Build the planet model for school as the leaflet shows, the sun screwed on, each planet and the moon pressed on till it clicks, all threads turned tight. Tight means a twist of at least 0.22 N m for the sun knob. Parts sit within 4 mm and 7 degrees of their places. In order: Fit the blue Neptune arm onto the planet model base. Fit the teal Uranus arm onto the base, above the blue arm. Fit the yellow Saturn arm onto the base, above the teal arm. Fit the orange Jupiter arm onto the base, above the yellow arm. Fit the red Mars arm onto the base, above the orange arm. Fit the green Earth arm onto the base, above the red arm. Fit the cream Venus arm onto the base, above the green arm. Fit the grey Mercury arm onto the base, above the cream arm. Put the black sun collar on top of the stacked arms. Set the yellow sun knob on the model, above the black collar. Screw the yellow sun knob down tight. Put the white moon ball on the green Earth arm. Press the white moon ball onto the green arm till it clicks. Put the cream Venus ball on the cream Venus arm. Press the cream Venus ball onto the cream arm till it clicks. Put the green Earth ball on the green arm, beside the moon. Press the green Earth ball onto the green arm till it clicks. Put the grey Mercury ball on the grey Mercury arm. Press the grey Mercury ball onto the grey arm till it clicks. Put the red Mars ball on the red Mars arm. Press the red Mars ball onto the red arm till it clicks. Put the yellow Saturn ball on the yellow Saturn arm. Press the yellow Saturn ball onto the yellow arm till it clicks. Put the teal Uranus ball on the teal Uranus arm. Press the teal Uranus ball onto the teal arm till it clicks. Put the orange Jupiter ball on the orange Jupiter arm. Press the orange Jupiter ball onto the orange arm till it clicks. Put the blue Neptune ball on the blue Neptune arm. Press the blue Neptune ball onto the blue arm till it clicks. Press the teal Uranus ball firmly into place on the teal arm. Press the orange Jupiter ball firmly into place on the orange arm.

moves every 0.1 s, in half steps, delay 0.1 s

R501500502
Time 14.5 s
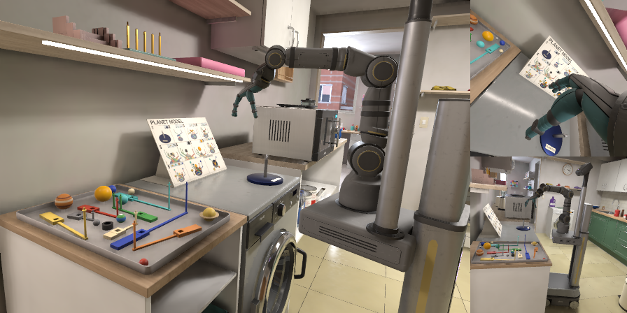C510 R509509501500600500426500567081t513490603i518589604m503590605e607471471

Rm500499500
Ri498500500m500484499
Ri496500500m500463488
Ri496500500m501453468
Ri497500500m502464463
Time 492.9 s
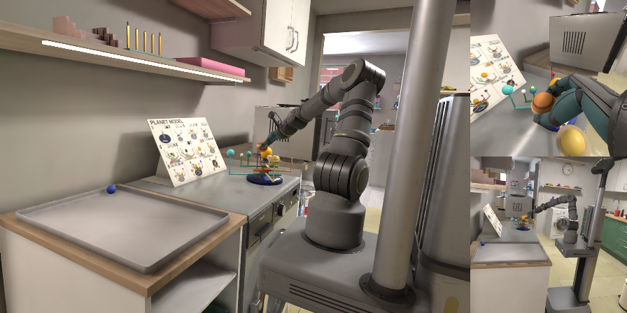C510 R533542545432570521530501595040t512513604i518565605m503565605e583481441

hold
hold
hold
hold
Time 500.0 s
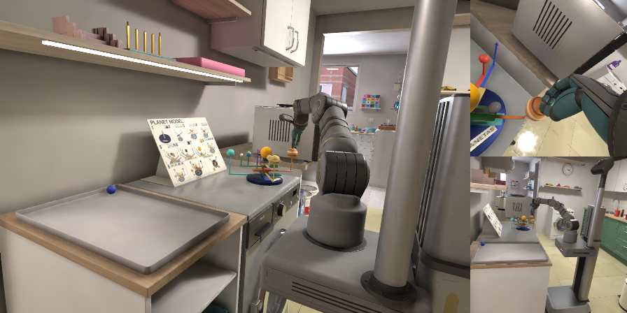C510 R570545575487599505538500593010t513530603i517551604m503553604e572503469

R499518498t500495501i500502501m500502501
R499522498t499500500m500502502
R499526498498500501500t500502499
R498530499
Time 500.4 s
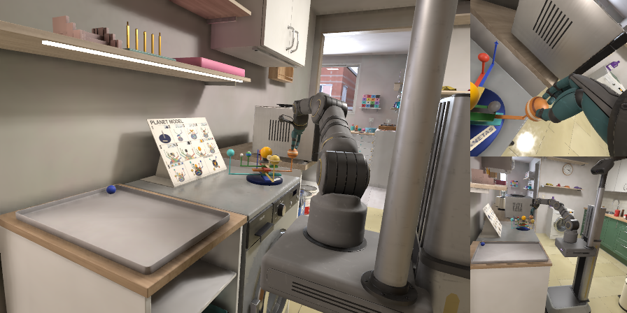C510 R570546575487599506538499592020t513522605i518556606m503554603e572503468

R496530499m500503503
R496530499t500502500
Ri500498500m500504503
Rt500506499i500496499m500502502
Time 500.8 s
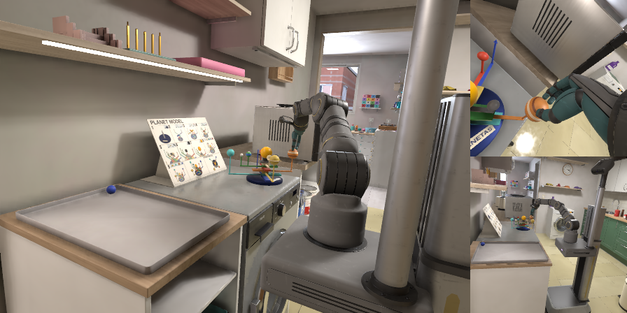C510 R570547574488599507538498592020t513522605i518555606m504555603e572502468

Rt500508498i500494498m500501501
R494528502
hold
Rm500500502
hold
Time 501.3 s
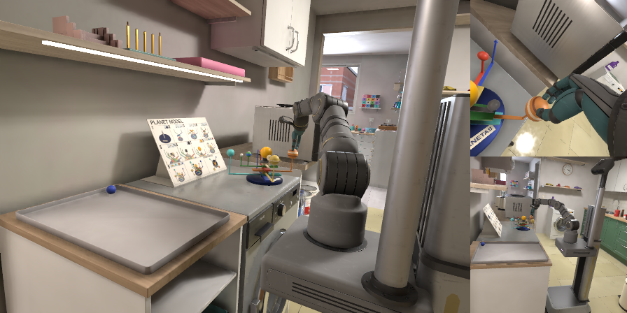C510 R570547574487599507538498592019t513523604i518554605m504555603e572502468

R495528503
R493528506
hold
R493528506
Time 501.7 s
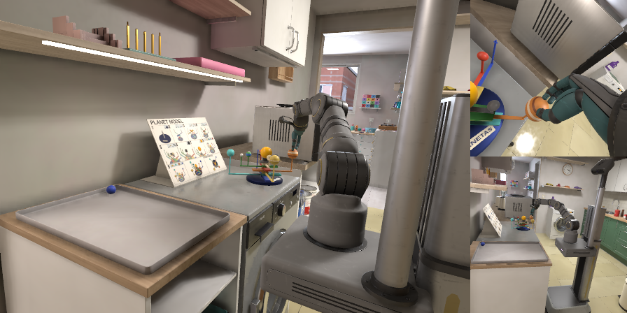C510 R570547575487599507538498592019t513522604i518554605m504555603e572503468

hold
hold
hold
R494514502t501507499
R494502502t501505499i500497499m500501502
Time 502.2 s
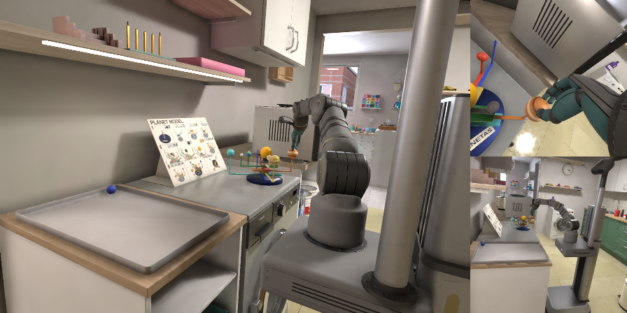C510 R570547575487599507538499592019t512522604i518554605m504555603e571504469

R495490503t500502500i500501500m500502502
R497482503t500498500i500505500m500504502
R504478499t500496500m500505502
R517478493501502502500t500495500
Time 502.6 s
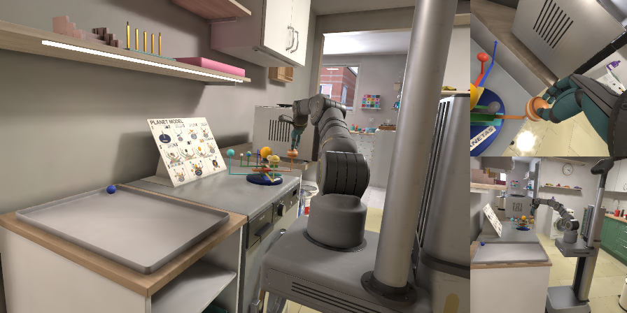C510 R570545575487599505538500592021t513523604i518556605m504557604e571505469

R544480486501504504500i500503500
R575484478502506506500t500497500i500503500m500503500e547472473
R609488467504508509500e566464462
R636492458505510511500t500497500i500503500m500503500e577464455
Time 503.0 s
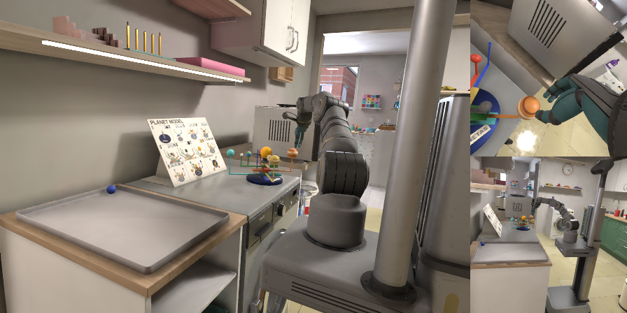C510 R577543573485599506540501592029t512518604i518560605m504560605e577501466

R653494452505512513500m500502500
R659496450505512513500t500497500i500503500m500503500
R651498454505512513500
R636500458505510511500t500498500i500502500m500502500
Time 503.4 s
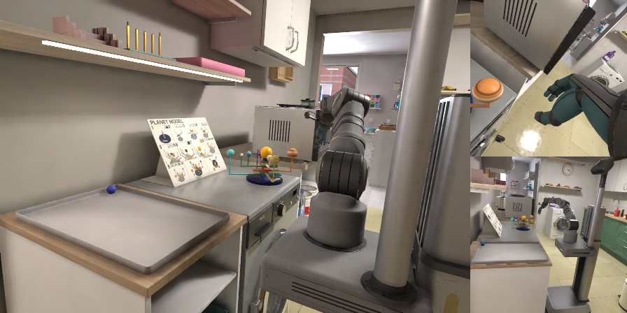C510 R601542566479597510545501589035t512516604i518563605m504564605e589497459

R603500469502508508500
R572500477502506506500
R540500487
hold
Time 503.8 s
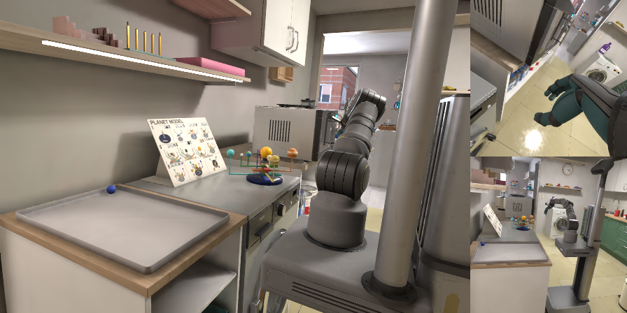C510 R617542561475596513549502587038t512514604i518565605m504565605e595498456

hold
hold
hold
B500501500
B500506500
